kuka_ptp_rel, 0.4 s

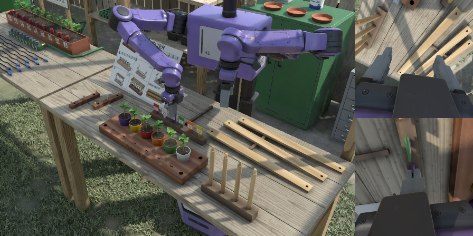R joints 110 35 54 128 -71 -72 28, 352 -101 77, 0 0 -100, 99 -17 0, 2. L joints 130 50 68 107 -27 -112 15, 460 200 322, 0 0 -100, -97 -26 0, 78. Torso joints 813. Base. Camera 1463 633 1008, -68 -44 -58, -54 84 -1

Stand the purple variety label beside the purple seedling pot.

R: PTP_REL {A1 2.94, A2 0.82, A3 1.04, A4 1.10, A5 3.87, A6 -1.52, A7 -0.54}
R: GRIP(0.1)
L: PTP_REL {A1 0.03, A2 0.05, A3 0.00, A4 0.07, A5 0.00, A6 0.00, A7 0.03}
